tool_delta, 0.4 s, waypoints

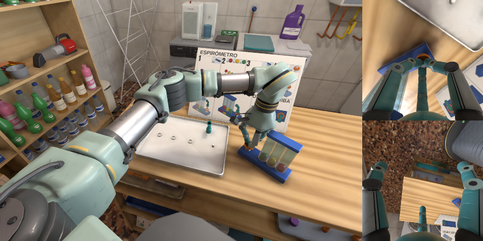R 584 265 -25, 0 100 0, -84 0 54, 142, tips 0 -82 147, 71 41 147, -71 41 147. L 242 449 406, 0 100 0, -68 0 73, 4, tips 0 12 146, 7 -5 146, -8 -6 146. Base. Head 33 41. Camera 512, 0 65 76, 100 0 0

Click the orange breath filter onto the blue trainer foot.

R502500499500500500500 L500501499500500498509t500480488i476514481m524515481 B500500500 E499500
